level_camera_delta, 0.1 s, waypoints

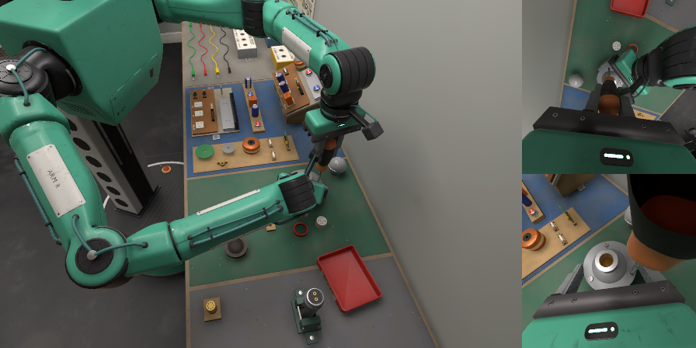R 121 644 476, 23 72 66, 94 1 -34, 98. L 149 491 448, 0 100 0, -94 0 -35, 29. Base. Camera 1497, 0 78 62, 100 0 0

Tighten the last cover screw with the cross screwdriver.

R501499501499500500490 L500502501500612501471 B500500500
